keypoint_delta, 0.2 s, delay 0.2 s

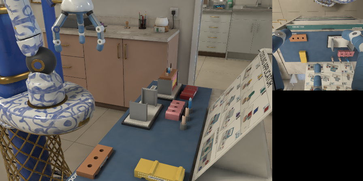R -163 170 713, -1 100 0, 79 1 61, 110, tips 0 -65 147, 54 31 147, -54 31 147. Base. Camera 473, 0 41 91, 100 0 0

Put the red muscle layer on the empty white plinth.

R596502566507502540497499462t500512500i490494500m510495500 B500500500
